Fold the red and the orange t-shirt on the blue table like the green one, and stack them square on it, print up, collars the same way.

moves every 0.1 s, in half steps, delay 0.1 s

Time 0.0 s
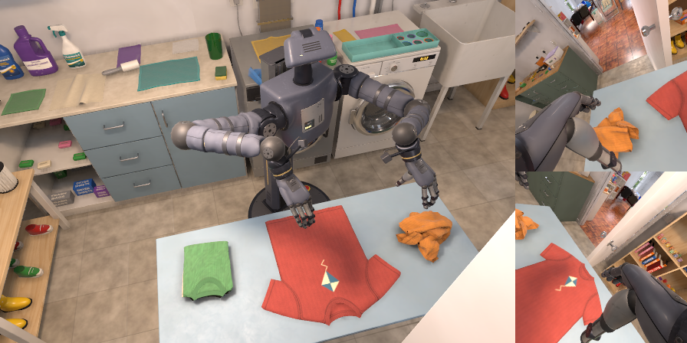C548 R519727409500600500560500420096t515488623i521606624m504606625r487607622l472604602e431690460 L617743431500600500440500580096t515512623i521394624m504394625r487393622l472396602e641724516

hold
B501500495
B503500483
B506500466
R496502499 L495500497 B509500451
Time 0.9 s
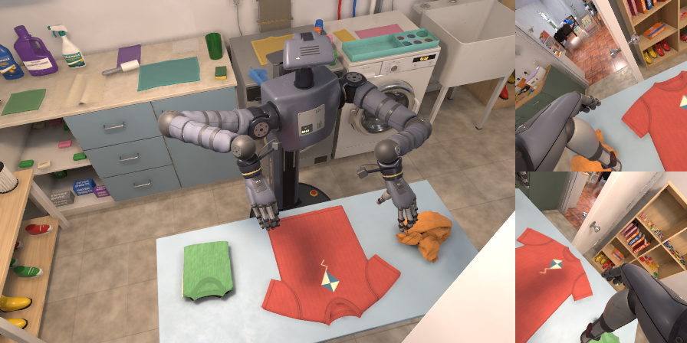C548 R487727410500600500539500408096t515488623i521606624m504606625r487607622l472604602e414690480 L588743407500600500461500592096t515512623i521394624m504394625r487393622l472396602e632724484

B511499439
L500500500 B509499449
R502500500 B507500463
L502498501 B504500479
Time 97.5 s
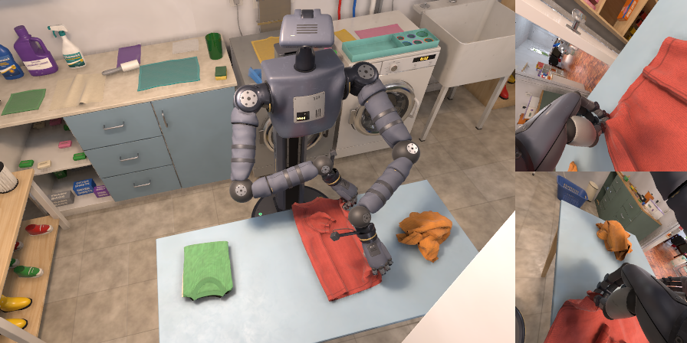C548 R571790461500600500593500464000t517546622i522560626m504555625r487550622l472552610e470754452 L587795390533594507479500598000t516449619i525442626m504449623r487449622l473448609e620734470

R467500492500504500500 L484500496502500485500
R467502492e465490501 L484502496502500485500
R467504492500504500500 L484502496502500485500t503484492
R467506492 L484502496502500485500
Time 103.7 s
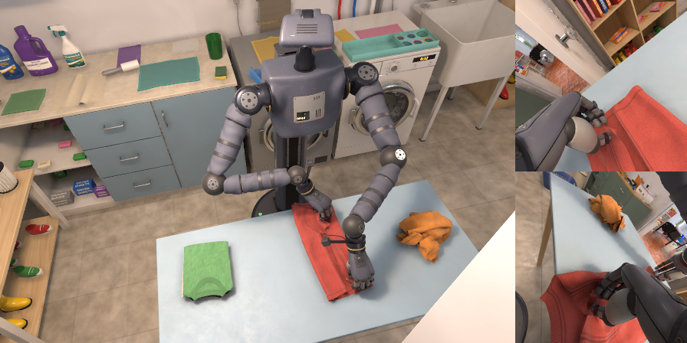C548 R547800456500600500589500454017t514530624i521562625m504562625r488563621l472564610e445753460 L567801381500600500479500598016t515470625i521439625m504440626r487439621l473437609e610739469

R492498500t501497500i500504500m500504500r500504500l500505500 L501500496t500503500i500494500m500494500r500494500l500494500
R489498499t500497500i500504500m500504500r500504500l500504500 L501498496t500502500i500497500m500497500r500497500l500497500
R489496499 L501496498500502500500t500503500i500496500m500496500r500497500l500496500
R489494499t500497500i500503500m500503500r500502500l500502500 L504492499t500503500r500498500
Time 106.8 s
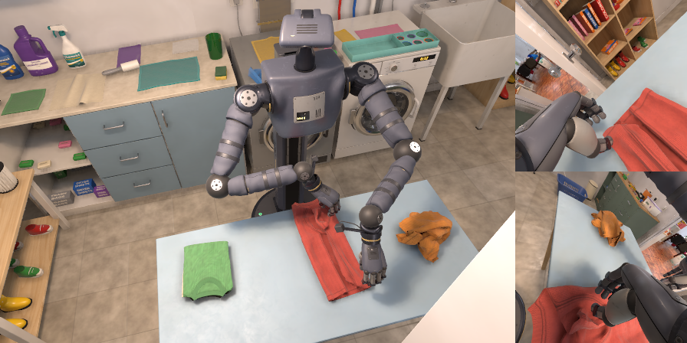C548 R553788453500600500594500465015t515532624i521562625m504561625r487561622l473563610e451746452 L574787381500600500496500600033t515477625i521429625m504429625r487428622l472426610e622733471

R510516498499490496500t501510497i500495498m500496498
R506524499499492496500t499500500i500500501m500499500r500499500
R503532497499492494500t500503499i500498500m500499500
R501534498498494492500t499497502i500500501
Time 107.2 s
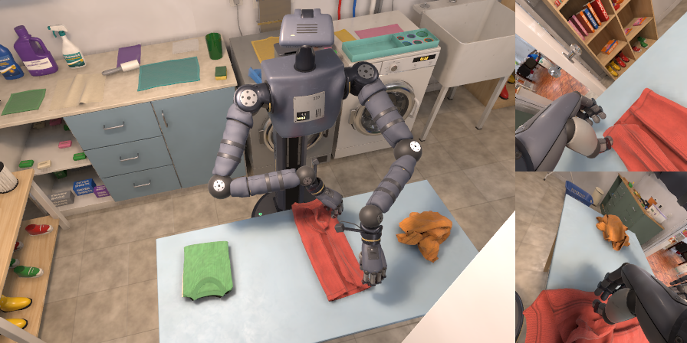C548 R556792452501600500596499472005t516538623i521558624m504557624r487559622l473561610e452747452 L574787381500600500496500600033t515477625i521429625m504429625r487428622l472426610e622732471

R500530498498496492500t500502500i500498499m500499500
R500522500499496494500t501509497i500495498m500497499
R498512500t500499500i500500501m500501500
R494502500i500501501
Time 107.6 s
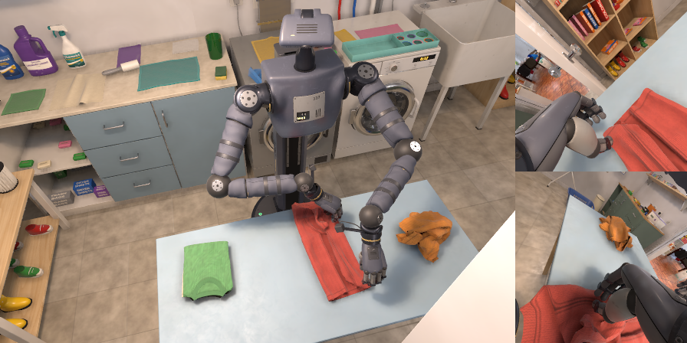C548 R557798452506600499597494476002t516539623i521556624m504557625r487559622l473561610e450749454 L574787381500600500496500600033t515477625i521429625m504429625r487428622l472426610e622732471

R487498497i500503501m500501501r500497500l500497500
R483498496t500498501i500501500m500500501r500499500l500500499
R478500495
R474500494r500501500
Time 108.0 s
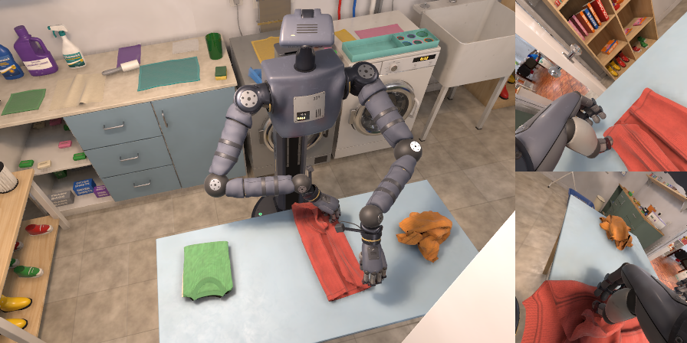C548 R554798451507600499597493476007t515536624i521558625m504558626r487557622l473559609e447748455 L574787381500600500496500600033t515477625i521429625m504429625r487428622l472426610e622732471

R472500495r500501500l500501500
R472500495
R472500495
R472500495
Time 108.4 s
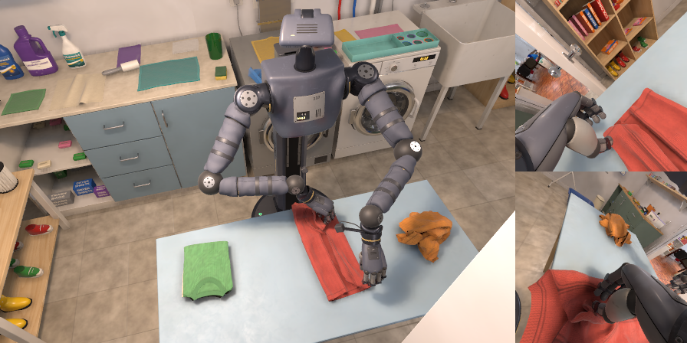C548 R548798450507600499597493476007t515536624i521558625m504558626r487558622l473561609e442746456 L574787381500600500496500600033t515477625i521429625m504429625r487428622l472426610e622732471

R474500494
R474500494
R471498493
R471498493500502500500 Lt500501500m500499500
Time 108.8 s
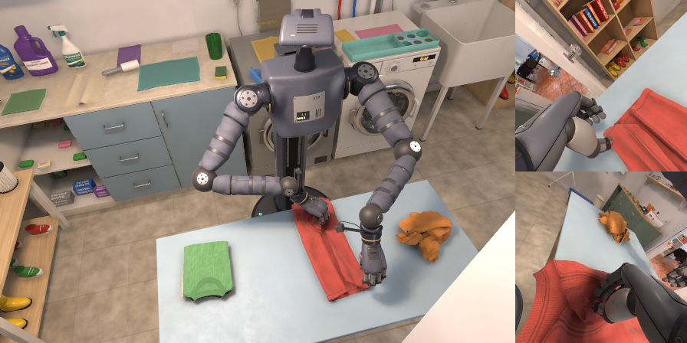C548 R543798449507600499597493476007t515536624i521558625m504558626r487558622l473561609e436743458 L574787381500600500496500600033t515477625i521429625m504429625r487428622l472426610e622732471

R471498493500504500500 L500500500
R474498494
R476496494500502500500
R478496493500504500500t500499500m500501499r500501500 L500500502500502500500i500499500l500499500
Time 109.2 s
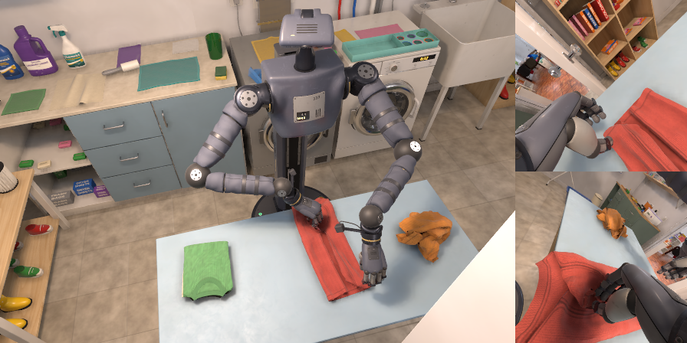C548 R536798447507600498596493475007t515536624i521558625m504558626r487558622l473561609e430739461 L574787381500600500496500600034t515478625i521429625m504428626r487428622l472426610e622732471

R482494488500506500500 L500502502
R485490481502508500500t500498500i500502500m500503500r500503500l500502500 L502502501499502502500t500501500i500499500r500499500
R488486468502512501500t500498500r500502500 L502502501499502502500
R491484457504514501500t500496500i500504500m500504500r500504500l500505500e499482488 L502502501500504502500t500501500i500499500m500499500r500499500l500499500
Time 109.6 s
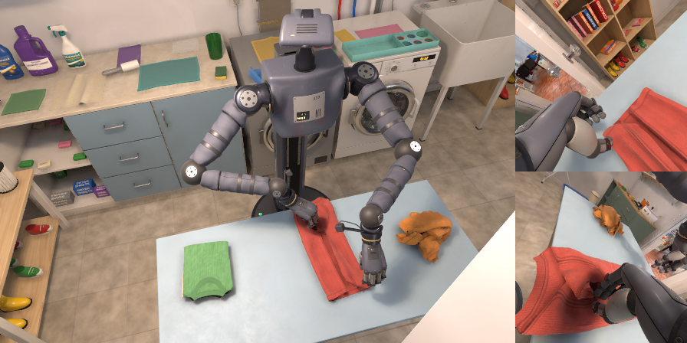C548 R532796444507600499595493471009t515535624i521559625m504559625r487560622l473561609e427737462 L574787381499600500497500600034t515478625i521428625m504428626r487428622l472426610e622732471

R495480448506516500500 L500502502500504502500
R495480441506518500500t500496500i500504500m500503500r500503500l500504500 L503502503499504502500t500501500i500499500m500499500r500499500l500499500
R498478436506520499500t500496500i500504500m500504500r500504500l500504500 L501504504499504502500m500499500
R502478434506522499500t500496500i500504500m500504500r500504500 L501504504499504502500t500502500i500499500m500499500r500499500l500499500
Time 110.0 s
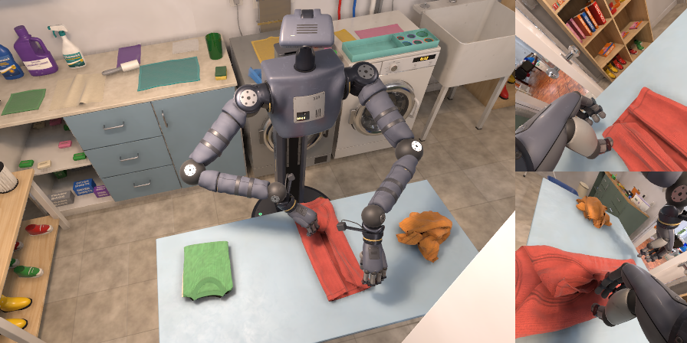C548 R531792432507600502590495458018t515530624i521564625m504564625r487564622l473567609e428734458 L574788382498600499501501600037t515479625i521427625m504427626r487427622l472425610e624733472

R504480433506522499500t500495500i500505500m500505500r500505500l500504500 L503502503499504502500
R506484433504520499500 L503502503501506504500i500499500m500499500r500499500l500498500
R506490436504518499500t500496500i500504500m500504500r500504500l500504500 L503504503501506504500i500499500
R507492440504516499500t500496500i500503500m500504500r500503500l500504500 L503504503499506504500t501501500i500499500m500498500r500498500
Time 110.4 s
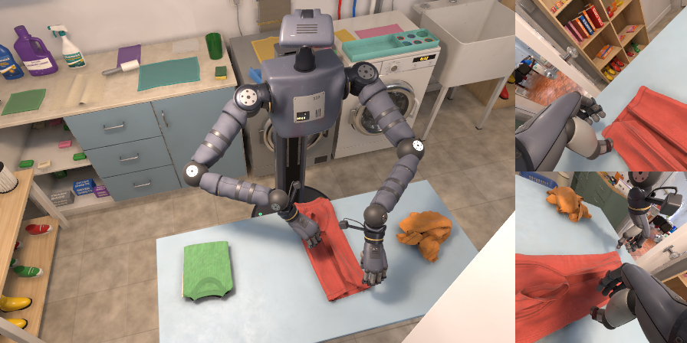C548 R532788418508600505583496444029t515525624i521569625m504569625r487569622l473571609e433733454 L575789383495600499504501600039t514480625i521426625m504426626r487426622l472423610e626734473

R508496444502516500500t500496500i500503500r500503500l500504500 L503504503499506502500i500499500
R511498448501514498500t500496500i500504500m500503500r500503500l500504500 L501502504499506502500t500502500i500498500r500498500l500499500
R514500449501514498500m500503500r500503500e526498481 L501504504499506504500
R514502449500514498500t500497500i500503500m500503500r500503500l500503500 L503504503499506504500t500502500m500499500r500499500l500498500
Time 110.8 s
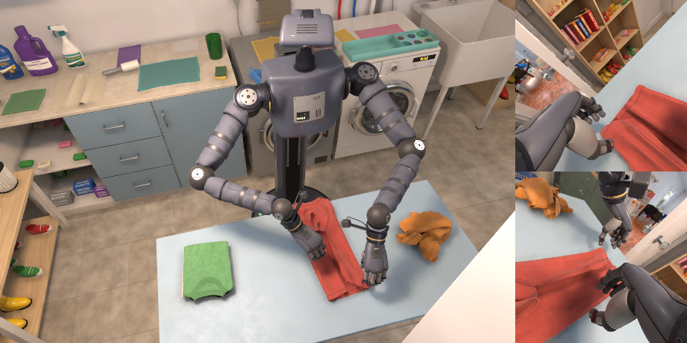C548 R534787407510599507577497436037t515521624i521573625m504573625r487573622l473576609e437734452 L575790383494600498508502600042t515481625i521425625m504425626r487424622l472422610e627734474

R516504450500512500500 L503504503499508504500i500499500
R518504450500512500500t500497500i500503500m500503500r500503500l500502500 L503504505499508504500t500502500i500499500m500498500r500499500l500498500
R518506450500512498500i500502500m500502500 L503506505499506504500i500499500
R520508449500512498500t501497500i500502500m500502500r500503500l500502500 L503506505501506504500t500502500i500498500m500498500r500498500
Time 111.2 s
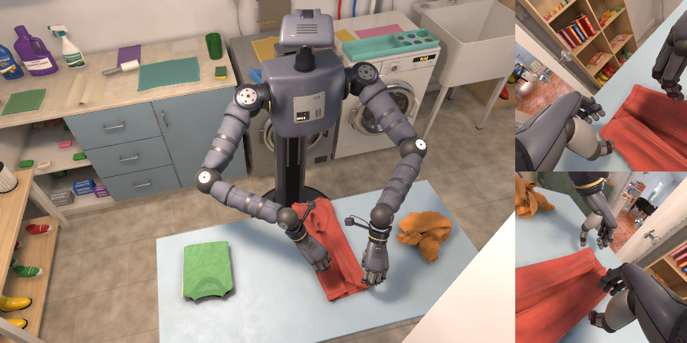C548 R537788396511599507570497429043t514518624i521576625m504576625r487576622l472579609e444734448 L575790384490599498514503599045t515483625i521423625m504423626r487423622l472420610e629735476

R522510449500510498500 L503504503501508504500l500499500
R525512450500510498500t500498500i500502500m500502500r500502500l500502500 L503504503499508504500t500502500i500498500m500498500r500498500l500498500
R527514452500510498500l500502500 L503504503499508504500
R525514454498510500500t500499500 L501504504499508502500
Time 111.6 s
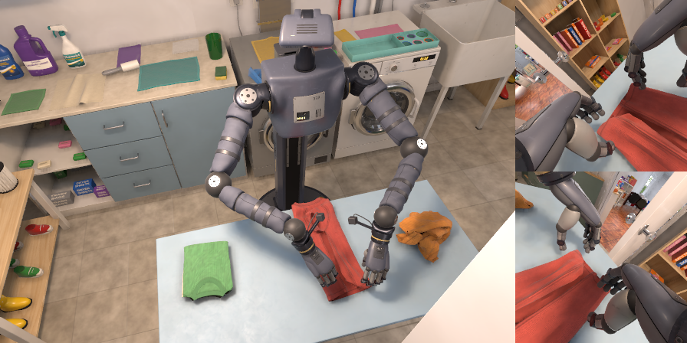C548 R542790385513599506564496423048t515515624i521578625m504578625r487579622l472581609e453736444 L576792385487599499519504598049t515485625i521421625m504421626r487421622l472419610e630736477

R515508471498506500500
L500502502
L500498502500500502500
hold
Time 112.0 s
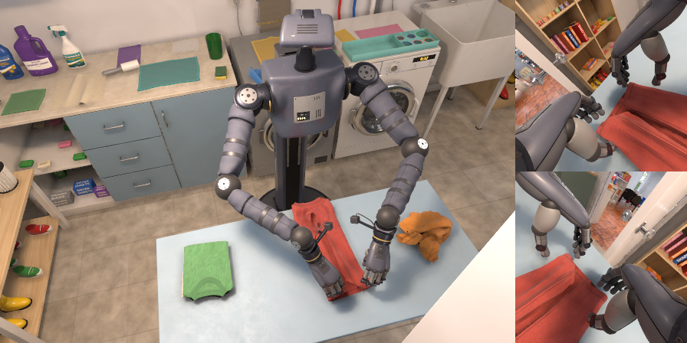C548 R546792379514599505561496421050t515514624i521579625m504579625r487580622l472582609e460737443 L576792385486599499522505597050t515486625i521421625m504420626r487420622l472418610e631736478

L500500500
R502502500
R501510498500498500500 L498510499500498500500
R500520494 L495520497500496500500
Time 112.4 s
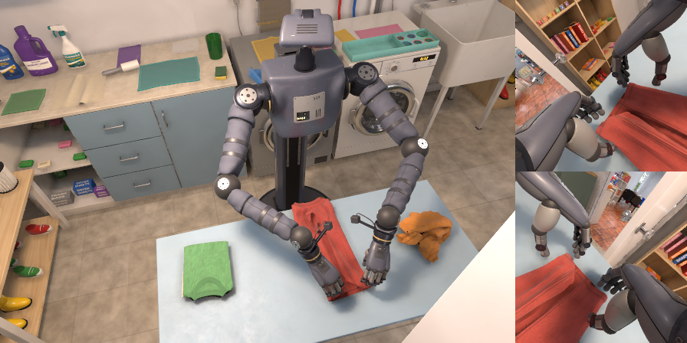C548 R546793378514599505561496421050t515514624i521579625m504579625r487580622l472582609e460737443 L576792385485599499522505597050t515486625i521421625m504420626r487420622l472418610e631736478

R500524492500498500500 L493524498500494500500
R502522493500496500500 L495522497
R502518493 L497520497500496498500
R501518496500498500500 L498518499
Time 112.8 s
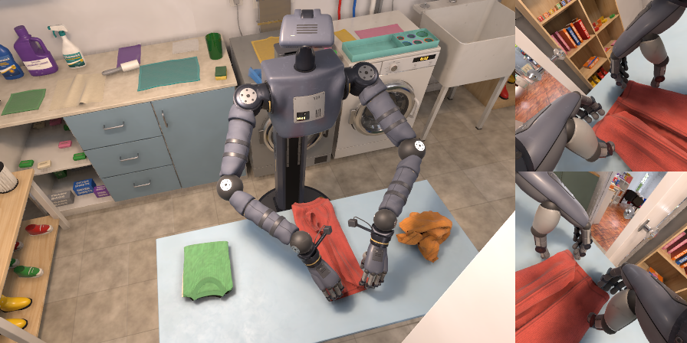C548 R546797377514599505562496422050t515514624i521579625m504579625r487580622l472582609e462738443 L575797385485599498519505598050t515486625i521421625m504420626r487420622l472418610e629738478

R501516498 L496516499500498500500
R500514498 L498514500
R500514498 L500514500
R500514500 L500512500
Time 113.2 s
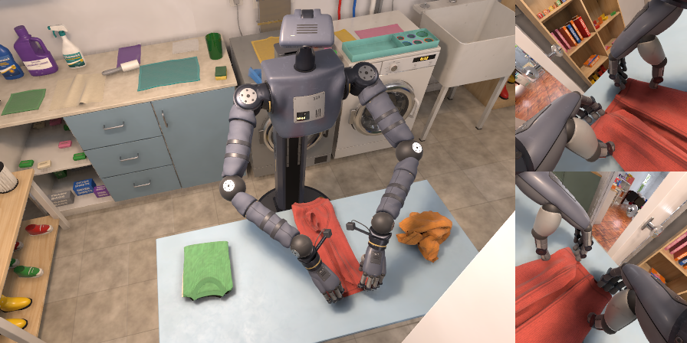C548 R546800376514599505563496423050t515514624i521579625m504579625r487580622l472582609e464740443 L574800385485599498517504598050t515486625i521421625m504420626r487420622l472418610e627740477

R500512502 L500510500
R500510500 L500510500
R500508500 L500510500
R500508500 L500508500
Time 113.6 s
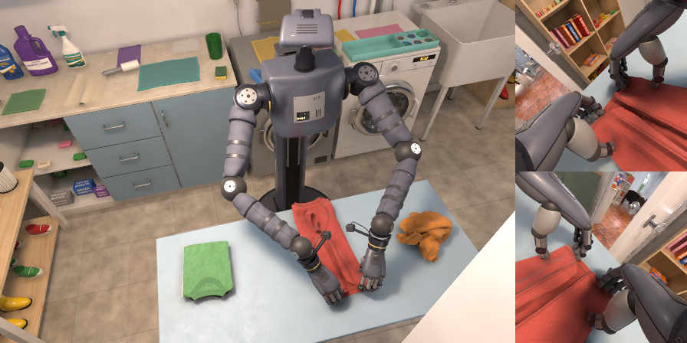C548 R546803376514599505563496423050t515514624i521579625m504579625r487580622l472582609e465741443 L574803384485599498517504598050t515486625i521421625m504420626r487420622l472418610e626741477

hold
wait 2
Rm501501501
R499506502t500504500i500498500m501500500r500494500l500494500 L500502500t500496500i500502500m500501500r500506500l500506500
R499506504t500509500i500495500m500498500 L499502502t501492499i500504500m500503499
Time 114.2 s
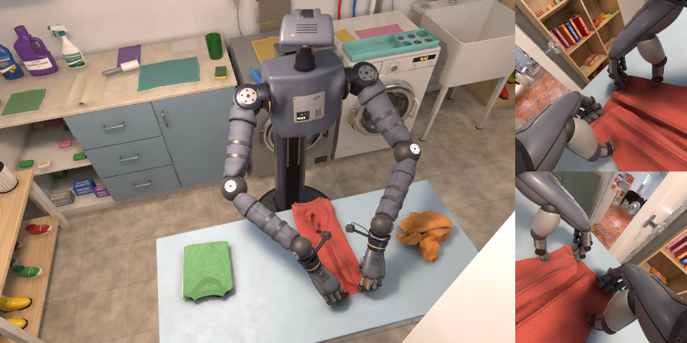C548 R546803376514599505563495423049t515514624i521579625m504579625r487579622l472581609e465741444 L575804385486599498517504598050t515485625i521421625m504420626r487422622l472419610e625741478

R499506504t501518498i500491499m500495499l500495500 L499502504t501484498i500508499m500505499
R499506504t502526495i499487498m500492499r500497500l500497500 Lt502477495i499512498m500508499r500503500l500503500
R497506505t502526493i499486497m500490499r500496500l500496500 L500502502t502477494i499513498m500509499r500504500l500504500
R497504505t501515495m500491499r500494500l500494500 L499500502t501486496m500508499r500506500l500506500
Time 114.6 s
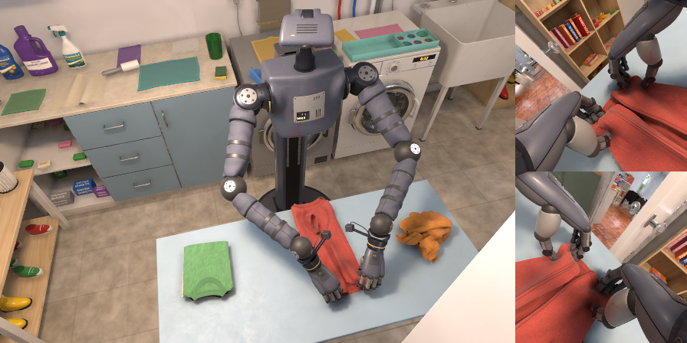C548 R546804377514599505563495423020t517535621i521567624m504573624r487573622l472575609e465741444 L574804385486599498517504598022t516466622i521431624m504427625r487427622l472425610e626742478

R497504505t500503500m500493500r500492500l500493500e495494497 L497500505t500496499i500506499m500506499r500507500l500507500
R500504506t499494503i500499501r500493500l500493500 L497500505t499504502i500501500m500503500r500506500l500506500
R499502504t498493503i500500501m500498501r500495500l500495500 L499500504t499506503r500505500l500505500
R497504505t499493503i501501502r500496500l500496500 Lt499507503i501498501m500501501r500504500l500504500
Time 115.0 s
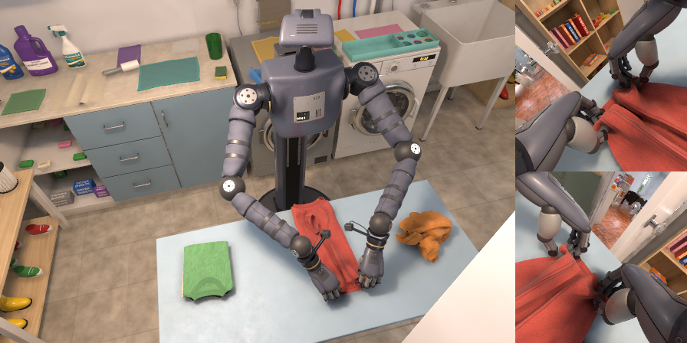C548 R546804378514599505563495423008t517540621i520561623m504566624r487565622l472567609e464740443 L574804386486599498517504598009t517460620i520438623m504434624r487435622l472433610e626742478

R498504507t499496502m500499501l500497500 L499500504t499502501i500500501e504494499
R498504507r500497500 Lm500502500r500502500
R498504507t500503499i500497499m500497500l500498500 L499498504t500494498i500505499m500503499r500502500l501502500
R498506507t500504499m500497500r500498500l500498500 L499500504t501493498i500505499m500504499
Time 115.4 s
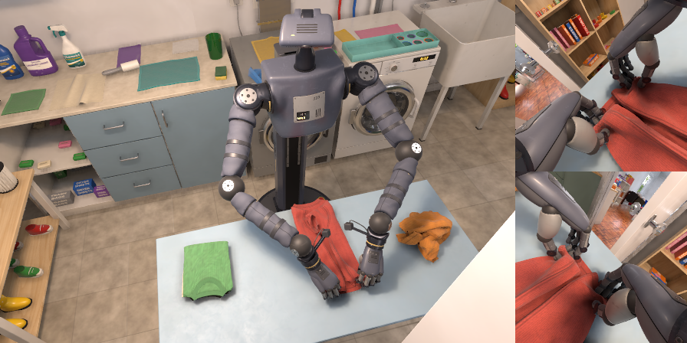C548 R546803379514599505563495423012t516536623i521562625m504565624r487561622l472563609e463740444 L574804387486599498517505598012t516463622i520438624m504435624r487438622l472436610e627741479

Rt501509497i499494498m500496499 L499500504t502487496i500508498m500505499
R497504505t501512496i499494498m500495499r500499500 L499500502t501488496i500507498m500504499r500501500l500501500
R498504507t502518492i499490497m500494498r500499500l500499500 L499500502t502484494i500510497m500505499r500502500l500502500
R498504507t502517492i500490496m500494498r500498500l500498500 L497500505t502485493m500505498r500503500l500503500
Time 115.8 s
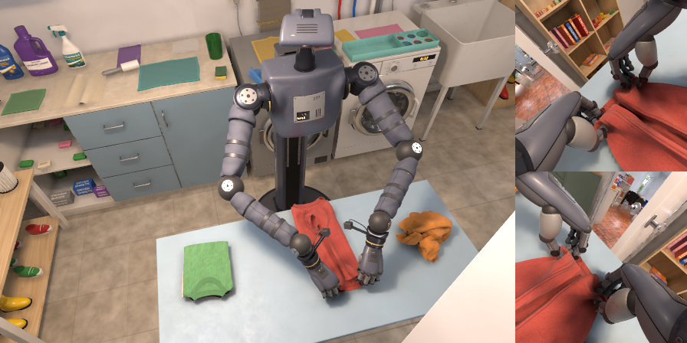C548 R546804379514599505563495423002t516542621i520558623m504561624r487559622l472561609e462741444 L574804388486599498517504598001t516456620i521441624m504440623r487440622l473438610e628741479

R497504505t502517492i500488496m500494499 Lt502483492i499513496m500505499r500503500
R497504505 L499500504t502483492i499514495m500505499r500503500l500503500
R498504507t502517492i499487495m500494498r500498500l501499500 L499500504m500505499
R498504507t502518492i499486495m500493498l500498500 L499500504t502482491i499515494m500506498r500502500l500502500
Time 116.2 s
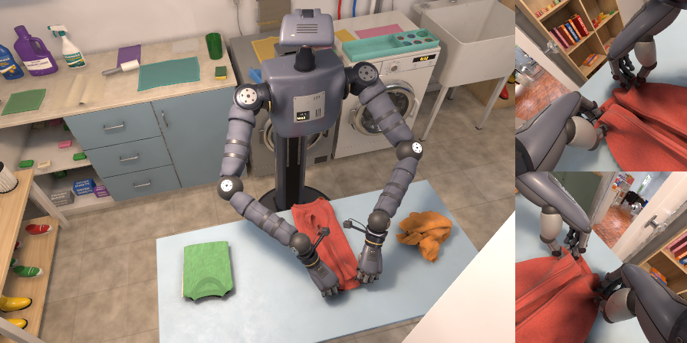C548 R546803380514599505563495423000t517544620i521559624m504559624r487558622l472559609e462741444 L573804389486599498517505598000t516455621i521441625m504443624r487443622l473442610e628742480

Rr500498500 Lt502481491i499516494r500502500l500502500
Ri500485495
Rt502519491m501493498r500498500l500498500 Lm501505498
Ri500484494m501492497 Lt502481490i498517494m501506498r500502500l500501500
Rt502520490
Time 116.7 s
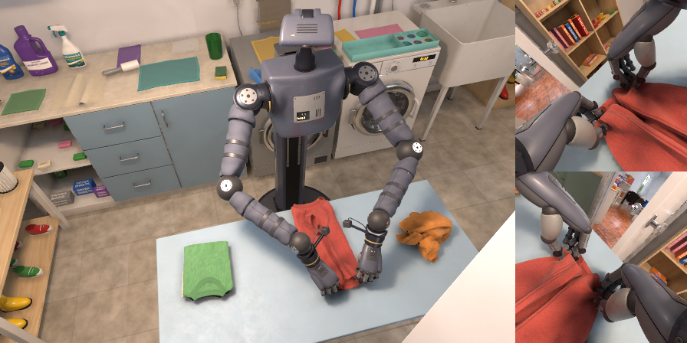C548 R546803381514599505563495423000t517544621i521559625m504559624r487555622l472557609e461741444 L573804389486599498517504598000t516454621i522441625m504444624r487445622l473444610e628742480

Ri499484494r500499500
R499506502 Lt503480490i500518493m500506497l500501499
hold
Ri500483494m500492497l500499500 Lr500501500l500501500
Rt502521490
Rr500499500
